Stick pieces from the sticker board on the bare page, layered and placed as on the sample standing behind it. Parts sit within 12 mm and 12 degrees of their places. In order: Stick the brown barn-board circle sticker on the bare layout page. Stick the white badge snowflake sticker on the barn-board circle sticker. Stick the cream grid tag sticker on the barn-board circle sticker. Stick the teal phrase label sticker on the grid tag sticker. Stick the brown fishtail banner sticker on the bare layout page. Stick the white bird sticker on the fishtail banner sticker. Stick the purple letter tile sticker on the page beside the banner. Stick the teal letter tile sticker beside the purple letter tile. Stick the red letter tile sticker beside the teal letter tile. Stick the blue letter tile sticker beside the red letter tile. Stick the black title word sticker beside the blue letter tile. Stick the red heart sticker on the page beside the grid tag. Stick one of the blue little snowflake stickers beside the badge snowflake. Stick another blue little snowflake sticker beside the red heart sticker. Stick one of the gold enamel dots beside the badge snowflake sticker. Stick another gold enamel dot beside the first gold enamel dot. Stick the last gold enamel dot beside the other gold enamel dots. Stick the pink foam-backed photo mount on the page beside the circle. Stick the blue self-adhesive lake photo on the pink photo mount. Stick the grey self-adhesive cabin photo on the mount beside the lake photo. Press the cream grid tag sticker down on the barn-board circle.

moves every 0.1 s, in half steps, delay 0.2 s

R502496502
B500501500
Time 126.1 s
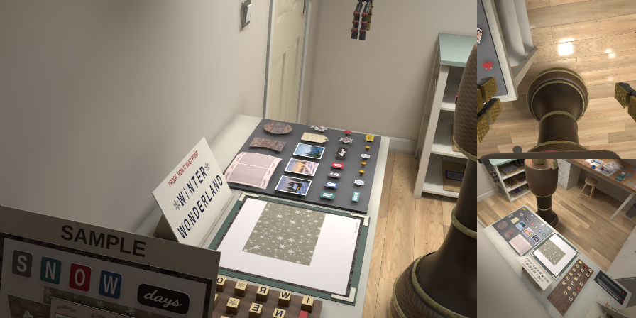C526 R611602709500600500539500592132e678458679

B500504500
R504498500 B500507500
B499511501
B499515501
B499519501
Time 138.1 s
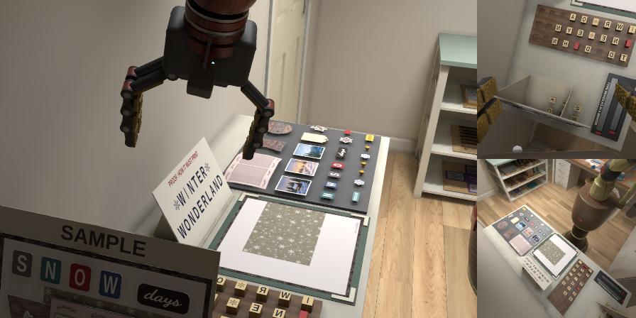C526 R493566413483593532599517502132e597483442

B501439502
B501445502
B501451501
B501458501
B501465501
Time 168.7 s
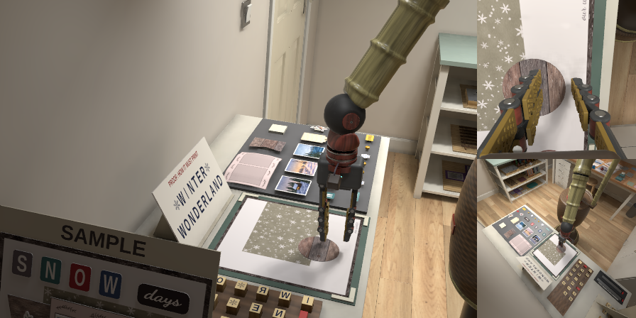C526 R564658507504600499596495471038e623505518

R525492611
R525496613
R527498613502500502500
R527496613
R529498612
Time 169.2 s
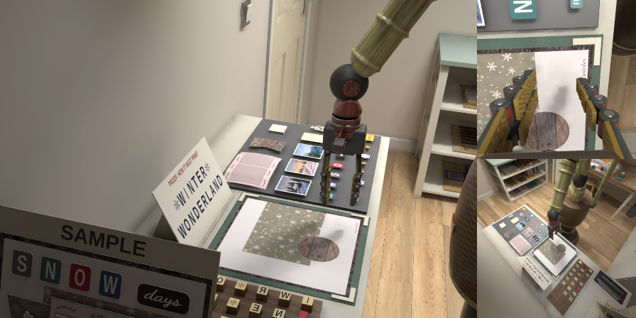C526 R570655535504600498596496471050e629500532

R527498613
R527500613
R525498615
R525498615502502502500
R527498615
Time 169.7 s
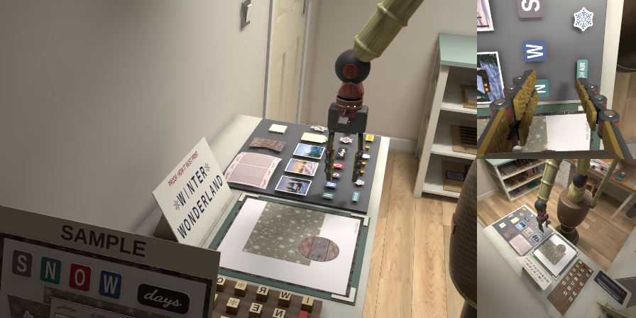C526 R576655565503600498596496471050e632500546

R527498613
R525498613
R525498613504500500500
R525498615
R527498615502500502500
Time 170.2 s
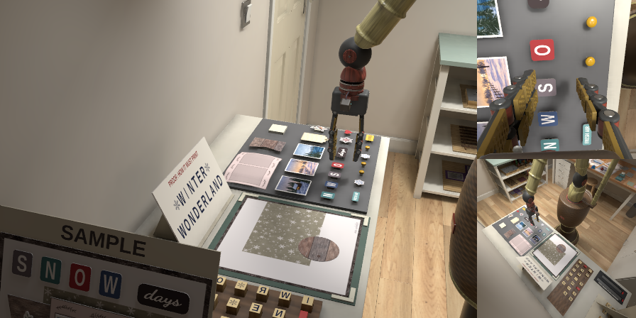C526 R583654594502600498595498470050e635502561

R525498613
R525502613
R525506611504500500500
R525510609
R522514601
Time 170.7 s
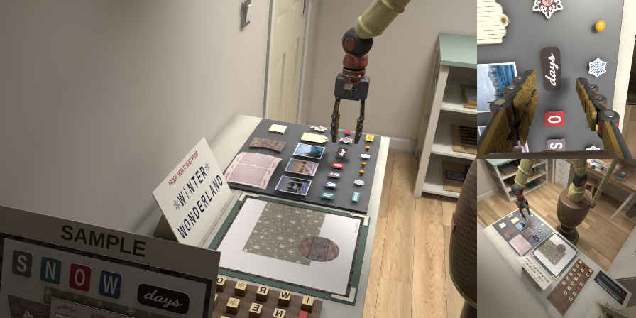C526 R589655624501600499595499470050e638507576

R519514579502500502500
R513510555
R506502528
hold
hold
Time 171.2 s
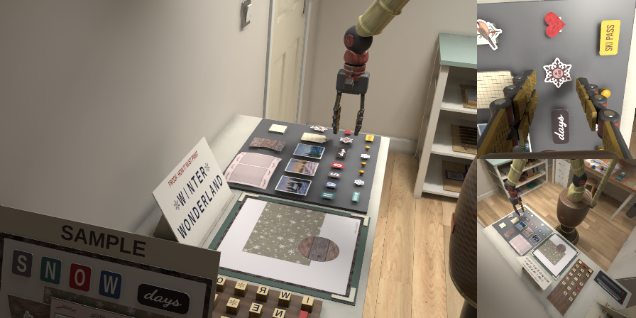C526 R593658643500600499595500470050e639513587

hold
R502498498
hold
R502498496
hold
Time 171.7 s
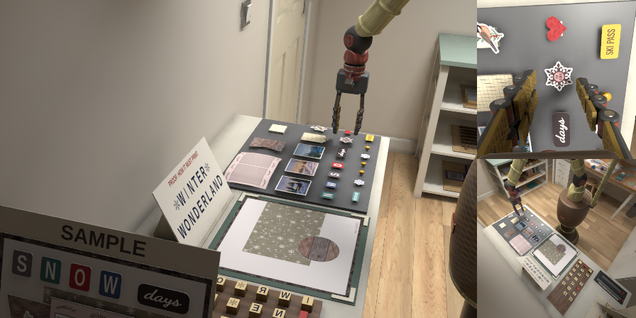C526 R593659643500600500595500470050e639513587

hold
R502496496
hold
hold
R504512500
R506528504
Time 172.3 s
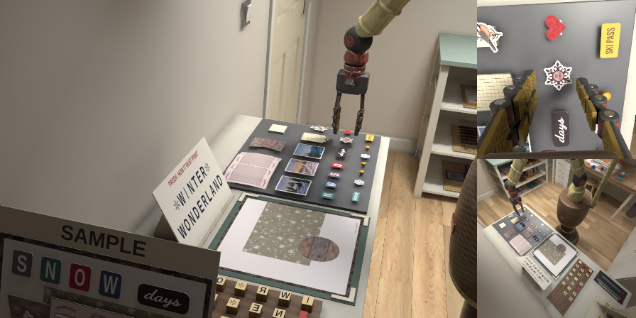C526 R593659642500600500595500470050e639513587

R506536504
R502528502
R502516498
R502502496
hold
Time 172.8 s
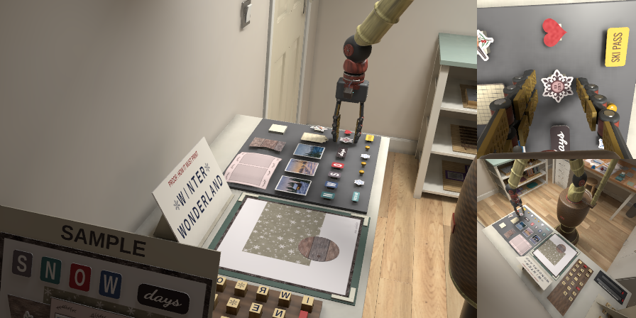C526 R594666643500600500595499470050e637518590

R502496498500500500485
R502496498
hold
hold
hold
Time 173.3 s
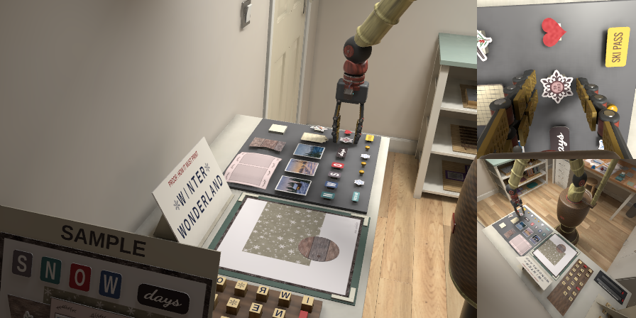C526 R594666643500600500595499470050e637518590

hold
hold
hold
hold
hold
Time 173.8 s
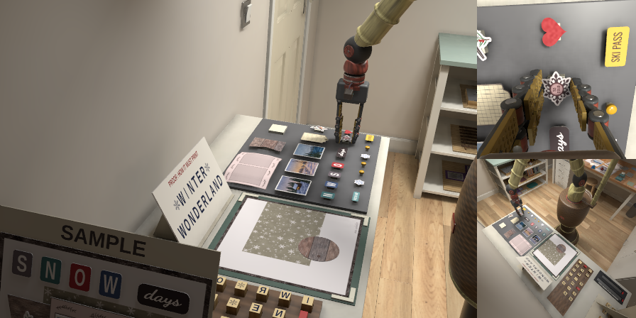C526 R594666643500600500595499470035e637518590

R502494498
R502484498
R502470498
R500458498
R500456498
